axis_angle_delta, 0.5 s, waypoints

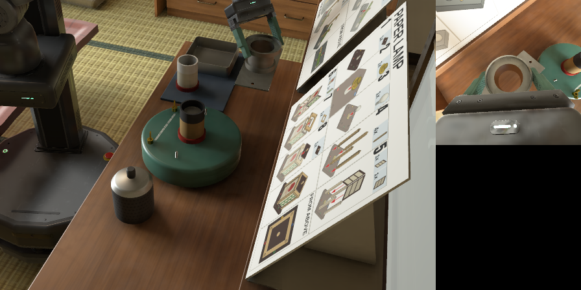R 223 703 200, 56 41 -72, 59 -81 0, 93. Camera 1293 582 849, -74 2 -68, -2 100 5

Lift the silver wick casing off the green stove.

position: -1.5 1.2 -11.6; rotation: 0.06 0.03 1.00 3.4; gripper: 8.4
